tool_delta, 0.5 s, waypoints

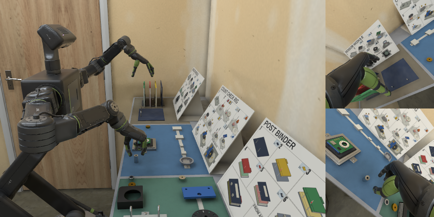R -103 502 928, -1 100 0, 97 0 23, 21, tips 15 22 125, 15 71 126, 6 43 74, -10 40 66, -22 39 59. L -122 301 1545, 1 100 0, -100 1 -6, 96, tips 15 12 123, 21 -106 124, 4 -106 125, -13 -107 122, -28 -104 102. Base. Camera 565, 0 32 95, 100 -1 0

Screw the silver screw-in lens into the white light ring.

R411466509500500491499t500500500i500499500m500500500r500501500l500500500 L500501499 B500500500
